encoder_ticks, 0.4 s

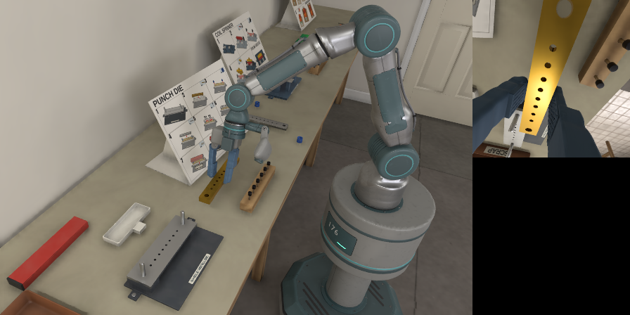R joints 27 18 109 24 47 -82, 525 -172 100, 24 21 -95, -63 77 1, 34. Torso joints 36. Base. Camera 940 584 820, -41 -69 -60, -88 47 6
2358,2257,3292,2318,2587,1115,34,36,0,0,2048

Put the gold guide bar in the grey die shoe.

2231,2303,3179,2285,2599,1281,0,36,0,0,2048
